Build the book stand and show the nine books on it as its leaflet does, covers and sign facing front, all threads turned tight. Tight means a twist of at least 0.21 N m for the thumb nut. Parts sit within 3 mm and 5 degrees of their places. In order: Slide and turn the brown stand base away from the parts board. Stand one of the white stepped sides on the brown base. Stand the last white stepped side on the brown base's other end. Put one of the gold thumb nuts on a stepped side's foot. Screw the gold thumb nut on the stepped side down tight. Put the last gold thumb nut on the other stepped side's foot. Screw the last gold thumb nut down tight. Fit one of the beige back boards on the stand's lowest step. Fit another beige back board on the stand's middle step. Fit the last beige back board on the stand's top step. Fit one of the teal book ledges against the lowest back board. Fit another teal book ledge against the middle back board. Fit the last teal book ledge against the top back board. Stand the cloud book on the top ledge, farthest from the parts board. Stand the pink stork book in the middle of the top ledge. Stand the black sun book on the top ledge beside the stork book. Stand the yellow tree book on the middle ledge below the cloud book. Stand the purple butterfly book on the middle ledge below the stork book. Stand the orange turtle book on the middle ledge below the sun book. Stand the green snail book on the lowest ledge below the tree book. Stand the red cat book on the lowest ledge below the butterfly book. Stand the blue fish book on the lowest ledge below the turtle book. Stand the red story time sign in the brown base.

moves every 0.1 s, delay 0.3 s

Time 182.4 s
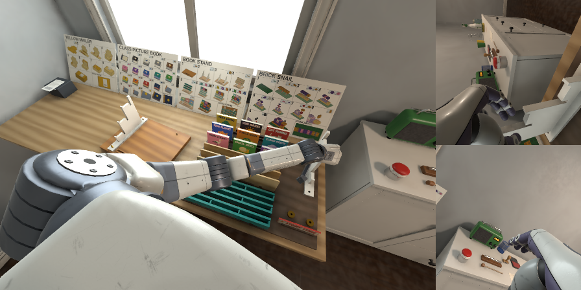C552 R651592267531585543549447569096t515488623i521606624m504606625r487607622l472604602e607583150 L610653361524567570406500533028t515475624i524432625m506432625r490460566l479461560e498613314 E537552

L500516499e501499502
L501521499e502497504
L501520500t500495500i500503500m500504500e502495505
L500519500e503496503
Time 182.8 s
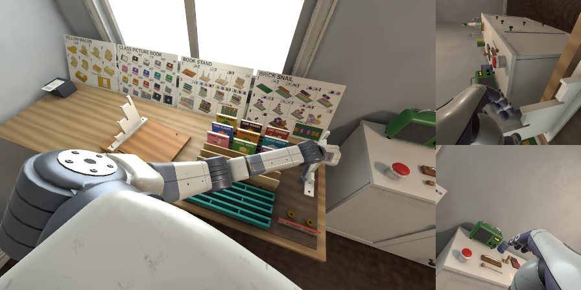C552 R651593267531585543549447569096t515488623i521606624m504606625r487607622l472604602e607583150 L610655361524567571405500532028t515475624i524432625m506432625r490460566l479461560e498613314 E537552

L500514500t500495500i500503500m500504500e502497502
L500509500t500496500i500503500m500504500e502499500
Lt500496500i500503500m500504500e501499500
Lt500496500i500503500m500504500
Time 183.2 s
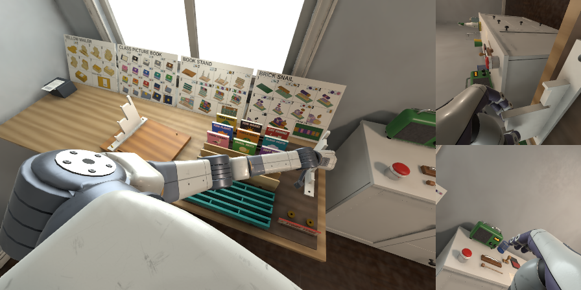C552 R651592267531585543549447569096t515488623i521606624m504606625r487607622l472604602e607583150 L610663361524567571405500532020t515471624i524435625m506435625r490460566l479461560e499612315 E537552

Lt500496500i500504500m500504500
Lt500496500m500505500
Lt500499500i500504500m500499500
Lt500500499i500504501
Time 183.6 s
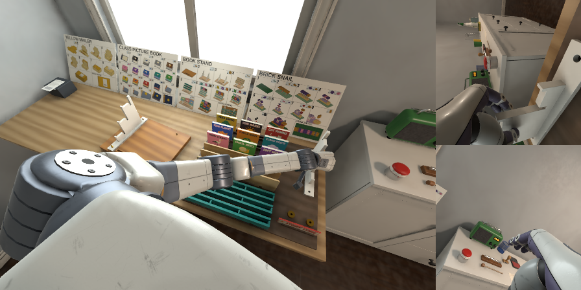C552 R651592267531585543549447569096t515488623i521606624m504606625r487607622l472604602e607583150 L610664361524567571405500532012t515466624i524439625m506440625r490460566l479461560e500611315 E537552

Lt500494498i499501499m500504498
Lt501485495i498505497m500508497r500500498l500499498
Lt502478492i498508496m499511496r500500497l501500497
Lt502478492i498510497r500500497l501499497
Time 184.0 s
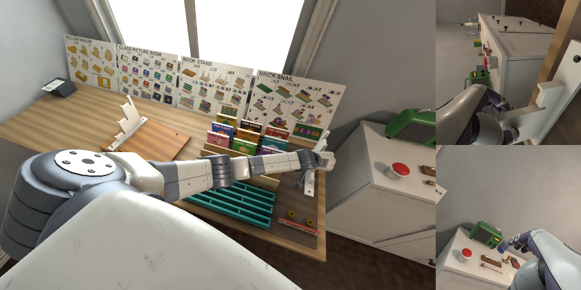C552 R651592267531585543549447569096t515488623i521606624m504606625r487607622l472604602e607583150 L610664361524567571405500532011t515466624i524441626m506440625r490460566l479461560e499611315 E537552

Lm499511495r500500497l501499497
Lt502480492r500500497
Li499510496r500500497l500500498e500502496
Lr500500497l500500498e502506489
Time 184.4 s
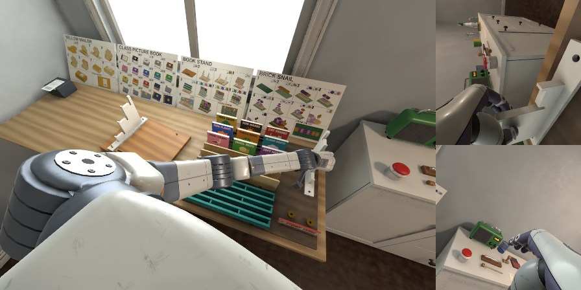C552 R651592267531585543549447569096t515488623i521606624m504606625r487607622l472604602e607583150 L610664361524567571405500532007t515463624i523441625m506441625r490460563l479460556e499611315 E537552

Le503509483
Lr500499497l500499498e504509481
Le505508480
L500499500e506507480
